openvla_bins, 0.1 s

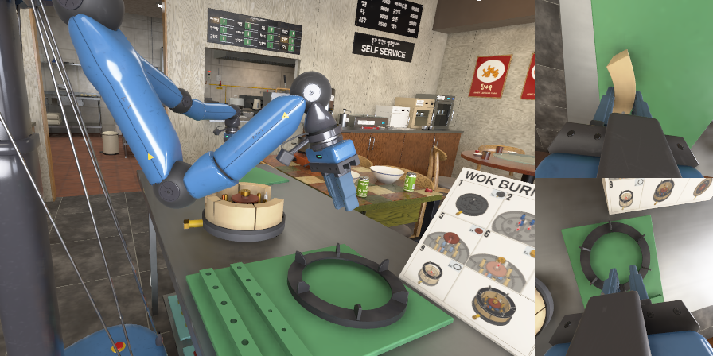R 155 48 616, 34 91 22, 42 6 -90, 22. L -181 -101 1543, -7 96 27, 50 27 -82, 33. Base. Camera 1226, 7 -96 -27

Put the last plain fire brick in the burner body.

128 128 128 128 128 128 60 128 128 128 128 128 128 0 128 128 128
